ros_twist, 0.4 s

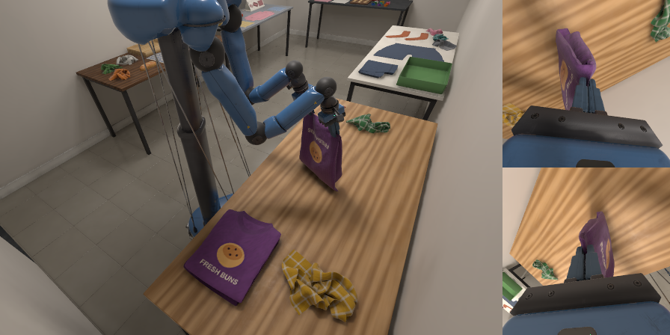R 560 -125 1144, 32 6 -94, -83 -46 -31, 7. L 469 43 1143, 42 0 -91, 80 47 37, 5. Base. Camera 321 -1054 1798, -10 72 -68, 99 10 -4

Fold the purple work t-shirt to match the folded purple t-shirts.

right_twist: {linear: {x: 0.000, y: -0.041, z: 0.072}, angular: {x: 0.16, y: -0.16, z: -0.35}}
right_gripper: {position: 0.006}
left_twist: {linear: {x: 0.067, y: -0.011, z: 0.072}, angular: {x: 0.18, y: -0.11, z: -0.33}}
left_gripper: {position: 0.000}
cmd_vel: {linear: {x: 0.000, y: 0.000}, angular: {z: 0.000}}
